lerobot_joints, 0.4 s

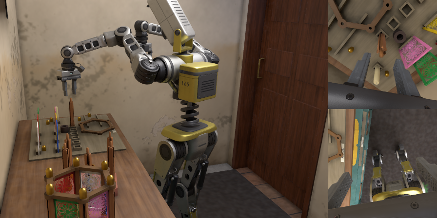R joints 113 13 -80 99 114 -101 89, 341 9 331, 0 0 -100, 0 -100 0, 110. L joints 119 -17 119 90 61 72 125, 457 385 205, -1 0 -100, -10 99 0, 40. Torso joints 469. Base. Camera -1016 1147 633, 68 -67 -30, -69 -72 3
{"right_j1.pos": 112.5, "right_j2.pos": 13.5, "right_j3.pos": -80.3, "right_j4.pos": 98.7, "right_j5.pos": 114.4, "right_j6.pos": -100.6, "right_j7.pos": 89.4, "right_grip.pos": 100, "left_j1.pos": 118.6, "left_j2.pos": -17.1, "left_j3.pos": 119.3, "left_j4.pos": 89.8, "left_j5.pos": 60.8, "left_j6.pos": 72.5, "left_j7.pos": 125.1, "left_grip.pos": 37, "t1.pos": 469.2, "forward.pos": 0.0, "left.pos": 0.0, "turn_left.pos": 0.0}

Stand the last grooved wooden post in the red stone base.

{"right_j1.pos": 112.5, "right_j2.pos": 13.5, "right_j3.pos": -80.4, "right_j4.pos": 98.6, "right_j5.pos": 114.4, "right_j6.pos": -100.6, "right_j7.pos": 89.3, "right_grip.pos": 100, "left_j1.pos": 118.1, "left_j2.pos": -17.0, "left_j3.pos": 119.6, "left_j4.pos": 90.2, "left_j5.pos": 61.5, "left_j6.pos": 71.6, "left_j7.pos": 124.7, "left_grip.pos": 37, "t1.pos": 469.2, "forward.pos": 0.0, "left.pos": 0.0, "turn_left.pos": 0.0}
